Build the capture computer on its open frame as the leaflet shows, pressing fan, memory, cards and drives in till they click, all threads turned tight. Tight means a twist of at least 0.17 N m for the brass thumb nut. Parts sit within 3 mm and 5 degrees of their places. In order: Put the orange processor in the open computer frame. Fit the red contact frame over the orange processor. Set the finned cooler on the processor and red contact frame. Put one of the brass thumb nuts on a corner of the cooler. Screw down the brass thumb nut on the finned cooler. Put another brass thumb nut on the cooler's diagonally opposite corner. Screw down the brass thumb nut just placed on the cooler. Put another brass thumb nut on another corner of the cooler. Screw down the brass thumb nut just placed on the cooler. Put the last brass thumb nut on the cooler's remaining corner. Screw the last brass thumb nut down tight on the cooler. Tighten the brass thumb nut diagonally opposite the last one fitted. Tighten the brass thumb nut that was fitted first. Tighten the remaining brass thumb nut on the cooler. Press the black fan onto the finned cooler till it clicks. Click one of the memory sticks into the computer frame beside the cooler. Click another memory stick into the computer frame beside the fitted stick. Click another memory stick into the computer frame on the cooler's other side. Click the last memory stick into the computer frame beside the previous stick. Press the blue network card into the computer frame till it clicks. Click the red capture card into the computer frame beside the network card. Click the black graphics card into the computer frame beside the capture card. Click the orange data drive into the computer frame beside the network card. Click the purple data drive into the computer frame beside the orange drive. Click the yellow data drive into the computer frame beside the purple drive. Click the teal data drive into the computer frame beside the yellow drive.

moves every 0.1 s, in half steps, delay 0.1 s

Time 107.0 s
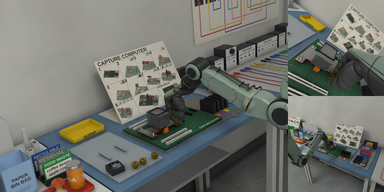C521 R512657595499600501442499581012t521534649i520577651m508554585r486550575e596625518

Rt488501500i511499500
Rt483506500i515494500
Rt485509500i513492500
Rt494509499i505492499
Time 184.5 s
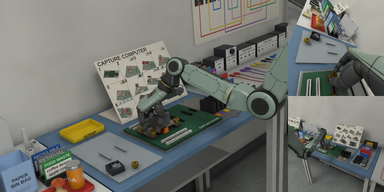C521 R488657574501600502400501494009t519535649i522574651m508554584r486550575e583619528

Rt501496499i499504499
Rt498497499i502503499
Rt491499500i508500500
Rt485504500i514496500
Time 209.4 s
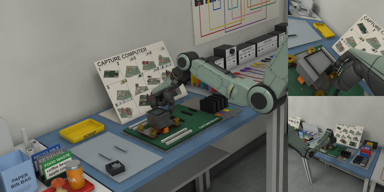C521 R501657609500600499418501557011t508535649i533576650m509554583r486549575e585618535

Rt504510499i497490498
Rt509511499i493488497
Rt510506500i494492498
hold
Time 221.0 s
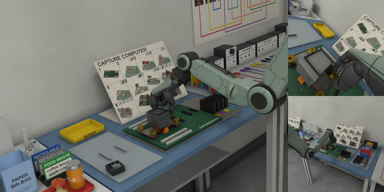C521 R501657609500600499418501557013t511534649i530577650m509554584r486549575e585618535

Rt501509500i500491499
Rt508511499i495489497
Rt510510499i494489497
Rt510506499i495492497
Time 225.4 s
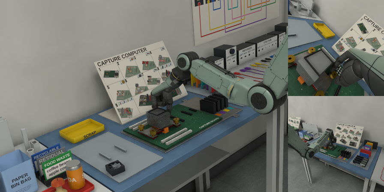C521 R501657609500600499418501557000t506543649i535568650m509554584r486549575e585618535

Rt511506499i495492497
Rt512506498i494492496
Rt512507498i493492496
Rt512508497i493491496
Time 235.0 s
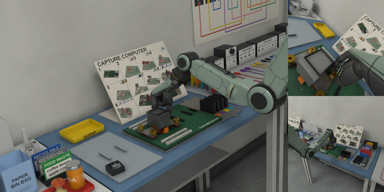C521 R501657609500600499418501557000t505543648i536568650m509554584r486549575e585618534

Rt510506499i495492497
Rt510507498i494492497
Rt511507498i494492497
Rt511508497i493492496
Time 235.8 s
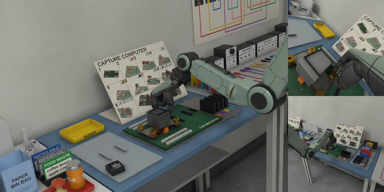C521 R501657609500600499418501557007t517537649i524573650m509554584r486549575e585618535

Rt501497499i498502499
Rt500495499i499504499
Rt498496499i502503499
Rt493499500i508501500
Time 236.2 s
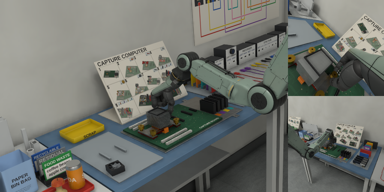C521 R501657609500600499418501557012t519534648i521576650m509554584r486549575e585618534

Rt487504500i513496500
Rt485508500i513493500
Rt490509500i508492500
Rt499509500i501492499
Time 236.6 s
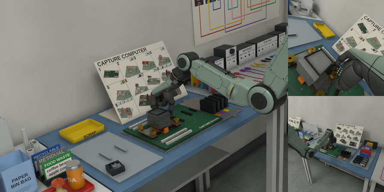C521 R501657609500600499418501557009t507536648i534574650m509554584r486549575e585618534

Rt507511499i496489498
Rt510511499i494489497
Rt510506500i495492498
hold
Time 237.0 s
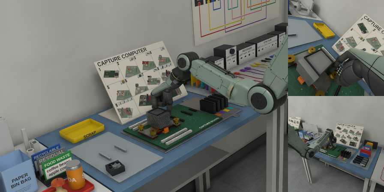C521 R501657609500600499418501557000t506544648i535567650m509554584r486549575e585618535

Rt510505499i495493497
Rt511506498i494493496
Rt512506497i493493496
Rt512507497i493492496
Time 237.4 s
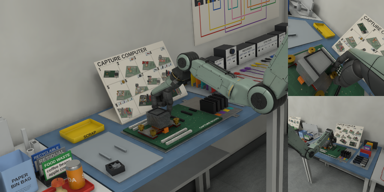C521 R501657609500600499417501557002t509541649i532570650m509554584r486549575e585618535

Rt512509497i494491497
Rt511510497i496490497
Ri497489497
Rt503499500i498501500
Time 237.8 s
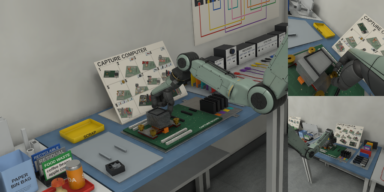C521 R501657609500600499417501557008t517537649i523574650m509554584r486549575e585618535

Rt501496500i499504500
Rt500496500i501504500
Rt495498500i505502500
Rt489502500i511498500
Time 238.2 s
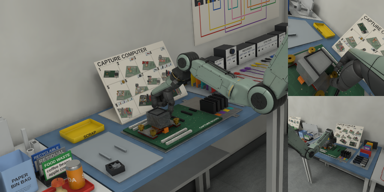C521 R501657609500600499418501557013t520533649i521577650m509554584r486549575e585618534

R500500500t485506500i514494500
Rt487508499i511492499
Rt495509500i504492499
Rt504510499i497490498
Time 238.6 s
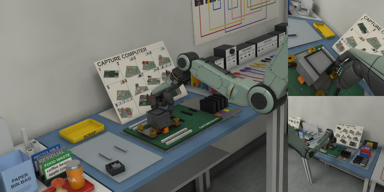C521 R501657609500600499418501557007t504538649i536573650m509554584r486549575e585618534

Rt510511499i494489497
Rt510506500
Rt510506499i495492497
Rt510506499i495492497
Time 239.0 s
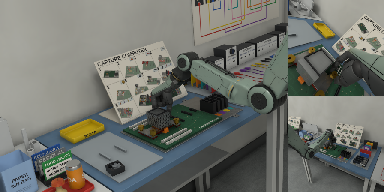C521 R501657609500600499418501557000t506543649i535568650m509554584r486549575e585618534

Rt511506499i494493497
Rt512506498i494492496
Rt513507497i493492496
Rt513508497i494491496
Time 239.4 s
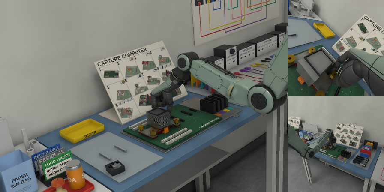C521 R501657609500600499417501556003t509540649i531571650m509554584r486549575e585618534

Rt512510497i495490496
Rt510511497i496489497
Rt505499500i496500500
Rt503496500i498503500
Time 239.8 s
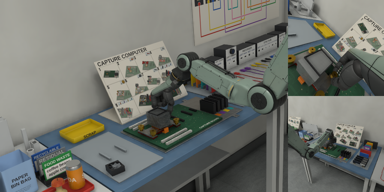C521 R501657609500600499417501556008t517537649i523574650m509554584r486549575e585618534

Rt502495500i500504500
Rt497497500i503503500
Rt491500500i509500500
Rt486505500i514495500
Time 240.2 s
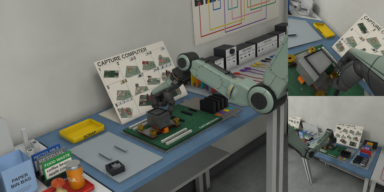C521 R501657609500600499418501557014t519533649i522578650m509554584r486549575e585618534

Rt486508500i513492500
Rt493509500i507492499
Rt501510499i499491498
Rt508511499i495489497
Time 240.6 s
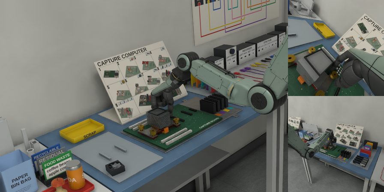C521 R501657609500600499418501557004t503539649i537571650m509554584r486549575e585618534

Rt509510499i494489497
Rt509505500i495492498
Rt510505499i495493497
Rt510505499i494493497
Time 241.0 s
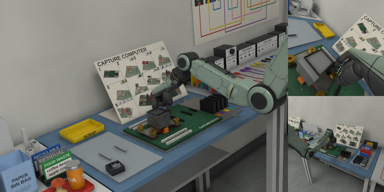C521 R501657609500600499418501557000t506544649i535567650m509554584r486549575e585618534

Rt512505498i494493496
Rt513506498i494493496
Rt514507498i494492497
Rt514508498i494492497
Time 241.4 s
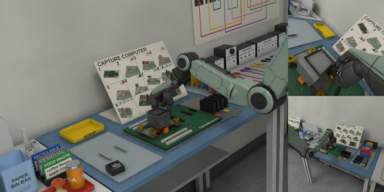C521 R500657609500600499417501556003t509540648i530571650m509554584r486549575e585618534

Ri495491497
R502500501t512510497
Rt507507498i498492497
Rt506500499i499500499
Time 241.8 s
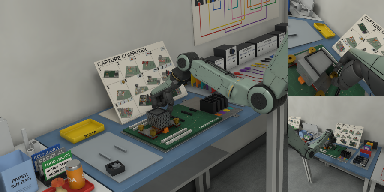C521 R500657609500600499417501556007t514537648i523573650m509554584r486549575e585618535

Rt505495500i499505500
Rt504495500
hold
hold
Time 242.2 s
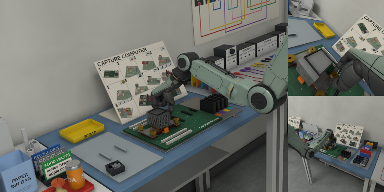C521 R501657609500600499417501556014t519533648i521578650m509554584r486549575e585618535

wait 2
Rt500501500i499501500m500500502r500500502
Rm499500503r500499505
hold
R500496500m499500502
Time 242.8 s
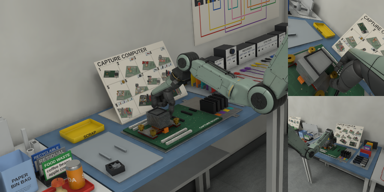C521 R501657609500600499418501557015t520532648i520579650m508554585r486549577e585618535

R500486500m500500502
R500478500
R500476500m500499502
R500482500
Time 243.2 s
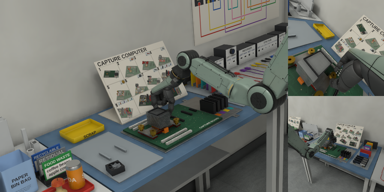C521 R501655609500600499418501557015t520533648i520579650m508554588r486548580e585618535

R500492500
Rm500499501
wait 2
Rt500499500i500502500
Rt499491502i500510501m500499509
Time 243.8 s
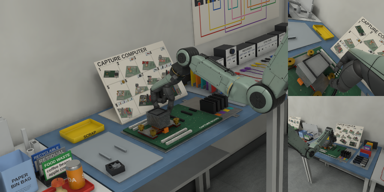C521 R501652609500600499418501557014t520533648i520579650m508552590r486548580e585617535

Rt500478503i501524503m498513537
Rt500464501i505533501m499547555
Rt501464498i506527499m499563545
Ri507521496m502551520
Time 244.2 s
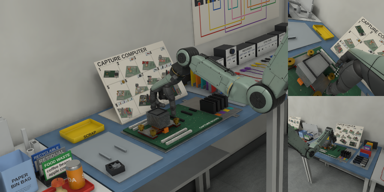C521 R501652609500600499418501557072t519503651i523609653m506580640r486548580e585617535

Ri506512497m502526503
Rm501515500
hold
hold
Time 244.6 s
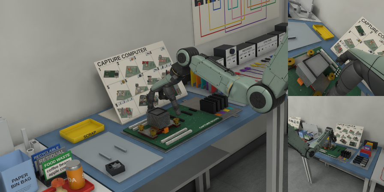C521 R501652609500600499418501557115t520488648i530623650m508622650r486548580e585617535

hold
R500500500500498500500t499507501i500498500m500496500
Rt499511501i500494500m500493500
R500500500500496500500t499513501i500492500m500490500
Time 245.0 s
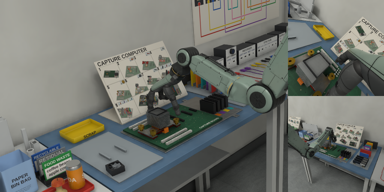C521 R501652609500600499417501556111t520491648i530620651m508623650r486548580e585617535

R500500500500494500500t500511500i501492499m500490500
R500502500500494500500t500510500i501492499m500489500
R501502498500494500500t500510500i500491500m500489501
R501502498500494500500t500511500i500491500m501489500
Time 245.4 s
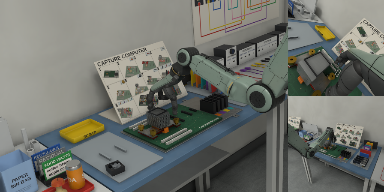C521 R501653609500600499415501552084t519506649i531609650m508609650r486548580e585617536

R500502500500492500500t500511500i500490500m501489500
R500502500500490500500t500510500i500490500m500489500
R500502500500490500500t500509500i500489500m500489500
R501502498500490500500t500508500i500489500m500489500
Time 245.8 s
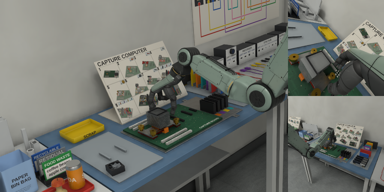C521 R501653609500600499412501547057t519519649i531596650m508595650r486548580e585617537

R501502498500490500500t500509500i500489500m500490500
R500502500500490500500t500508500i500494500m500495500
R498502499500490500500t500503500i500494500m500496500
R501504498500490500500t500499500i500498500m500499500
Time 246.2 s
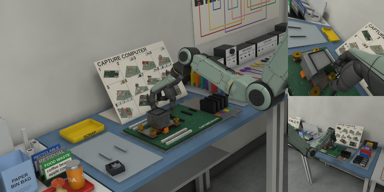C521 R501653609500600500408501540036t519529649i531585650m508584650r486548580e585616538

R501504498500490503500t501507498i499494499m500494499r500500499
R500502500502490501500t500501500i500499500m500499500r501500500
R500502500500492500500t500506499i500497499m500497499r500500499
R500500500500492500500t500498501i500502500m500502500r500500501
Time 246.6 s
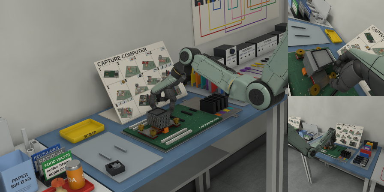C521 R501654608500600500405500533030t520532648i530580650m508581650r487548579e585616539

R500502500500492500500
R500502500500494500500
R500502500500496500500t500499500
R500504500500496500500
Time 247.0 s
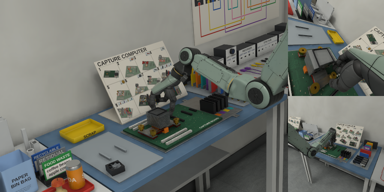C521 R501655608500600500404500528032t520531649i530582650m508582649r487548580e585616540

R500506500500496500500
R500508500
R500510500500498500500
R501510498
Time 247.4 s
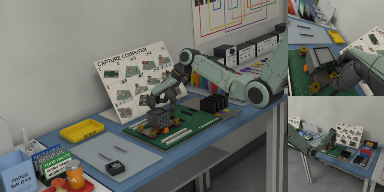C521 R501656608500600500403500525032t520531649i530582650m508582649r487548580e585616540

R500508500
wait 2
Rt500502500i500499500m500499500
Rt500505500i500496500m500495500
Rt500509500i500492500m500492500
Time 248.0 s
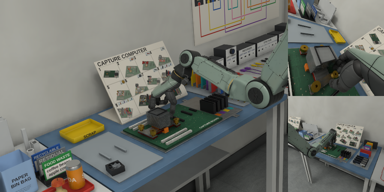C521 R501658608500600500403500525032t520531649i530582650m508582649r487548580e585616540

Rt500510500i500490500m500490500
Rt500502500i500499500m500499500r500500499
Rt501512496i499496498m499495497r500500497
Rt502525490i498490496m499489494r500500496
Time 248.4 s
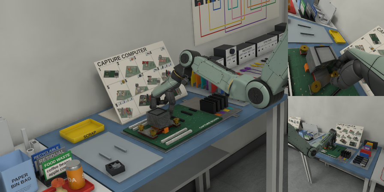C521 R501657608500600500403500525018t520538649i530574650m508575650r487548580e585616540

Rt503528488i498488495m499487494r500500496
Rt502522492i499490497m500490496r500500496
Rt502524490i499489496m500489495r500500497
Rt503528489i498487496m500487495r500500497
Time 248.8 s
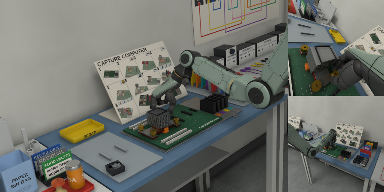C521 R501658608500600500403500525014t520541648i530574649m508574649r487549575e585616540

Rt503529487i498487495m499487494r500501497
R498498499r500501497
Rt503529488r500501497
R497498500500504500500r500501497
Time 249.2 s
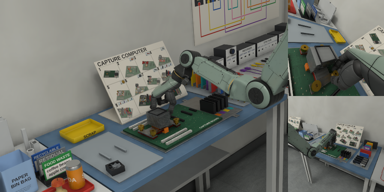C521 R501658608500600500403500525013t520541647i530573649m507573648r487549571e585616540

R497498500500510500500
R498498499500520500500
R498498499500530500500r500502499
R497498500500536500500
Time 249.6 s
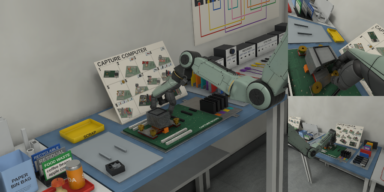C521 R501658608500600500405500533013t519541647i531573649m507573648r487550568e585617538

R499498502502538501500
R499498502502538501500
R499498502500538500500
R499498502500538500500t509529488m500486494
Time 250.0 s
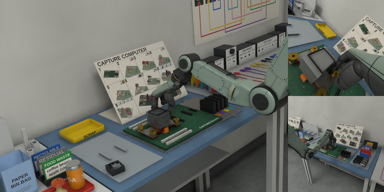C521 R501658608499600500418500557012t515542647i531572648m507574648r487552567e586619533

R499496502501538498500
R500496503501538498500
R500498503500538500500
R500498503500538500500t511529488
